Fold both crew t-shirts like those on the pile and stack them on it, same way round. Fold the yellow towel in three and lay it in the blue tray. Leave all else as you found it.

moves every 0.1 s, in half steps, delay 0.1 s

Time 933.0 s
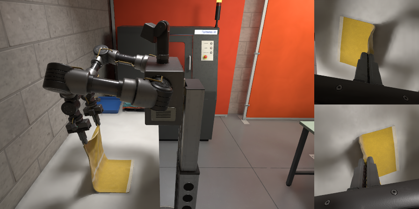C523 R408664549521598500598479499004e411560597 L408658486521598500402521501001e412555437

hold
hold
hold
hold
hold
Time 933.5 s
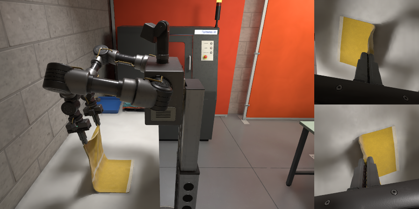C523 R408664549521598500598479499004e411560597 L408658486521598500402521501001e412555437

hold
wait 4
R491508498 L491506498
R483516497499500504500 L482514493500500502500
R471528495499500506500 L470526489501500506500
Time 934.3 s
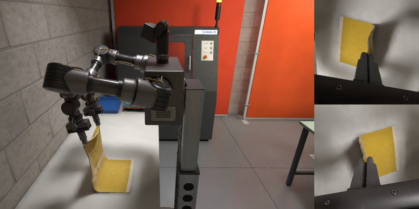C523 R407664549521598500598479499004e411560596 L407658486521598500402521501001e412555437

R462534495500500508500 L463534487500500508500
R456540492500498508500 L456542484500500508500
R454544492500500510500 L454544484500500510500
R454548492500500512500e494546481 L454546484500498510500
